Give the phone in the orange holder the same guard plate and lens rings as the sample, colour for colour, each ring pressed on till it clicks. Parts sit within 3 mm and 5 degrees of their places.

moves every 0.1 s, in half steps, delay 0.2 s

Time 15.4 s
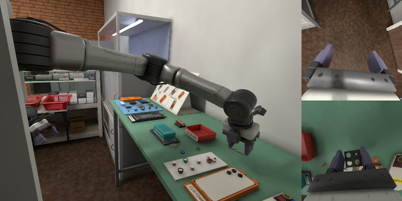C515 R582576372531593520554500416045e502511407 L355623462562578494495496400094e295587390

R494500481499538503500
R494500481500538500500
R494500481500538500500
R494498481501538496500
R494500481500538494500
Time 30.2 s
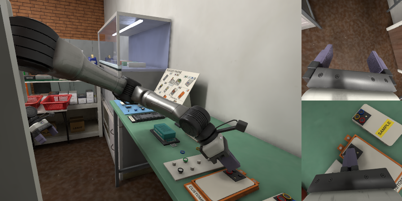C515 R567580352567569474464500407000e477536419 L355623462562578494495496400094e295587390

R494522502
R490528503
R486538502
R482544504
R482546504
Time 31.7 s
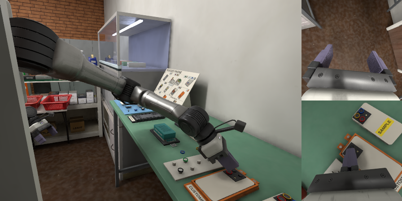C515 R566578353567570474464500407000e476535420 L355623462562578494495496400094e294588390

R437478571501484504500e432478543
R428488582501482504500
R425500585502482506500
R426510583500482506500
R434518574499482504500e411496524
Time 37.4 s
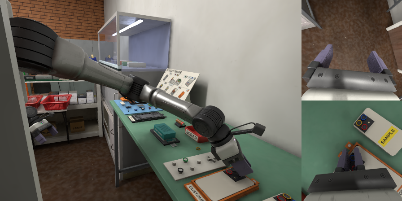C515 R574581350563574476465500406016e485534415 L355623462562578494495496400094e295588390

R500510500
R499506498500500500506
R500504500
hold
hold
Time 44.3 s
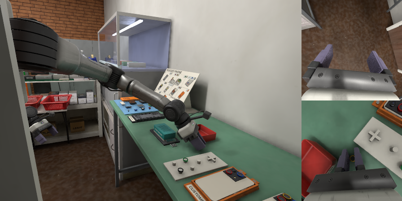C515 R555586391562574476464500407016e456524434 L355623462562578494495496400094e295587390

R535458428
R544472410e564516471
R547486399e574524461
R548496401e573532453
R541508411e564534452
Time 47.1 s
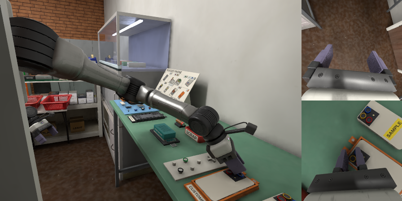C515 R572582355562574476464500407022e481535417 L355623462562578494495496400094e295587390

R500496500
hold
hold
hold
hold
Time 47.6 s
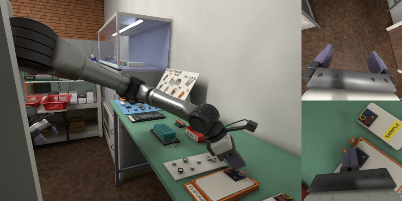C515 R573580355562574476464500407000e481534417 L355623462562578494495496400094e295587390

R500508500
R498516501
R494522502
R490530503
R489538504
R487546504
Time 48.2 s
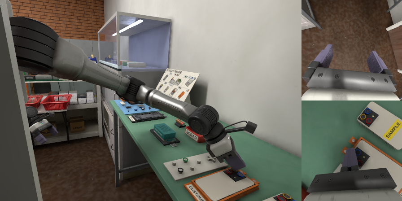C515 R573582355563574476464500407000e481535417 L356623462562578494495496400094e295587390

R487548504
Re501510496
hold
hold
R494520502
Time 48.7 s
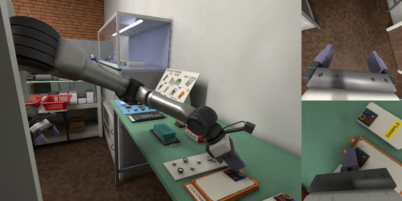C515 R572582355564572475463500407000e479537418 L357624462562578494495496400094e295587390

R500496500502498506540
R498482501501500504540
R495470504501500502540
R484454509500500500540
R467442515500500500540e476462531
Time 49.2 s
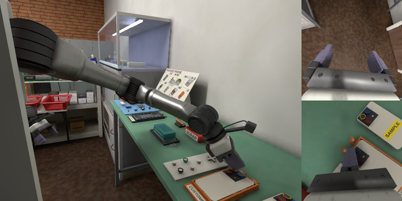C515 R572580355562574476464500407000e481533418 L354623462562579494495496400094e294588390

R451440518500500500540e467458536
R449444518500500500540e465462534
R463460514500500500540
R478476509500500500540
R490490503500500500540
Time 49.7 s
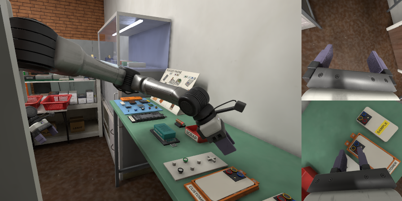C515 R563566359563574476464500407035e475525425 L355623462562578494495496400094e295587390

R496498501500500500540
R500500500500500500532
hold
hold
hold
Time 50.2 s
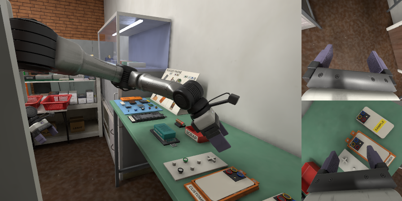C515 R560563360563574476464500407080e472524427 L355623462562578494495496400094e295587390

hold
hold
hold
hold
hold
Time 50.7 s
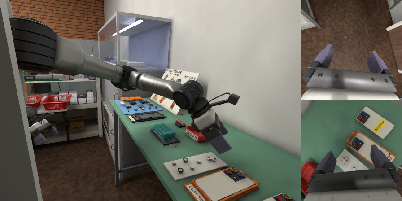C515 R560563360563574476464500407094e472524427 L355623462562578494495496400094e295587390

hold
hold
hold
hold
hold
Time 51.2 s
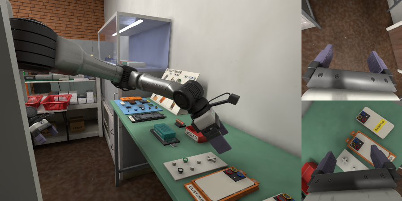C515 R560563360563574476464500407094e472524427 L355623462562578494495496400094e295587390

done
